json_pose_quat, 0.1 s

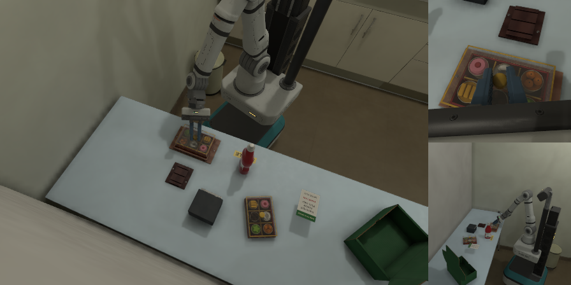R 515 43 760, 60 46 -65, 63 -78 2, 18. Base. Camera 841 390 1618, -37 -28 -88, -65 76 3
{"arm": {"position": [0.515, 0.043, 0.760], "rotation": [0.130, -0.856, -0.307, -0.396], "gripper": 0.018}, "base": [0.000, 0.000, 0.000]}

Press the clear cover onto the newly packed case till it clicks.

{"arm": {"position": [0.515, 0.043, 0.759], "rotation": [0.133, -0.855, -0.305, -0.397], "gripper": 0.038}}
